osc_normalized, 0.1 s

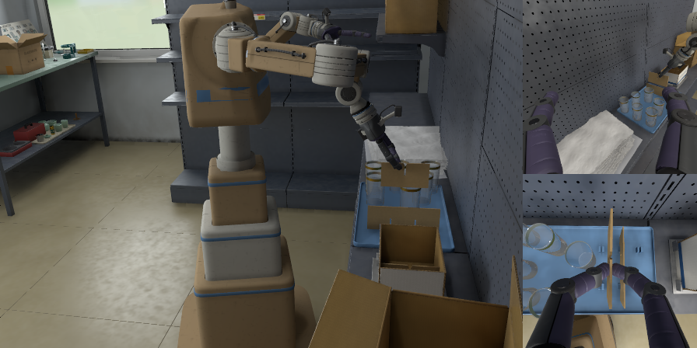R 433 -335 183, 52 -16 -84, -30 -96 0, 0, tips 0 -6 145, 0 7 146. L 420 206 425, 54 -83 -13, -84 -53 -10, 126, tips 0 75 146, 0 -74 147. Base. Camera 30 -1646 723, 3 92 -38, 100 -5 -5

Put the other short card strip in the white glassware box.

[-0.034, -0.132, 0.019, -0.003, -0.001, -0.058, 1.00, 0.000, 0.000, 0.000, 0.000, 0.000, 0.000, -0.002, -0.003, 0.001, 0.000, 0.000, 0.000, -1.00, 0.000, 0.000, 0.000, 0.000, 0.000, 0.000, 0.000, 0.000, 0.000]
